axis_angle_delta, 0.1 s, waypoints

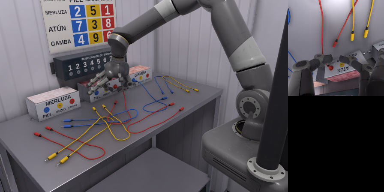R 674 206 74, 36 -4 -93, 35 93 10, 17, tips 0 -21 158, 30 124 157, 0 19 160, -30 125 157. Base. Camera -266 682 475, 76 -52 -39, -58 -82 -2

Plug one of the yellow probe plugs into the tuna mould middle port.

position: -0.3 0.5 -1.6; rotation: -0.79 0.16 -0.59 3.4; gripper: 1.6; thumb: 0.0 0.0 0.0; index: 0.0 -0.1 0.1; middle: 0.0 0.0 0.0; ring: 0.0 0.0 0.0
base: 0.0 0.0 0.0
